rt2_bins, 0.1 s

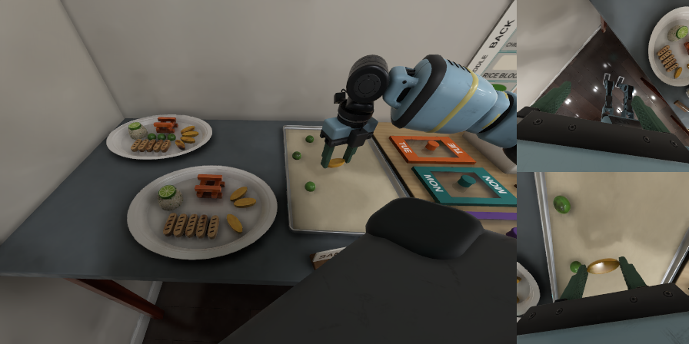R 407 -425 74, 1 0 -100, -25 -97 0, 57. L 373 256 310, -1 0 -100, 0 -100 0, 110. Base. Head -32 45. Camera 186 -43 424, 60 -37 -71, -53 -85 0

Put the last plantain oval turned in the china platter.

0 130 145 128 128 127 120 127 128 128 128 128 128 128 0 128 128 128 128 128
